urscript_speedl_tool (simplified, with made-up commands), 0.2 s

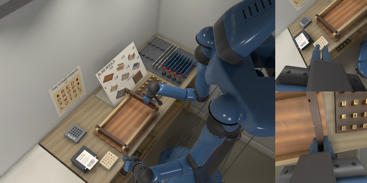R 91 1468 1059, -12 97 21, 58 -10 81, 18. L -42 1337 583, -43 62 66, 88 45 16, 10. Base. Camera 1580, 1 79 62, 100 -2 0

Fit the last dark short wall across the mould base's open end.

right: speedl(in_tool([-0.007, -0.002, 0.012, 0.00, 0.00, 0.00]), a=5)
right: rq_move(255)
left: speedl(in_tool([0.000, 0.000, 0.000, 0.00, 0.00, 0.00]), a=5)
left: rq_move(228)
set_base([0.000, 0.000, 0.00])
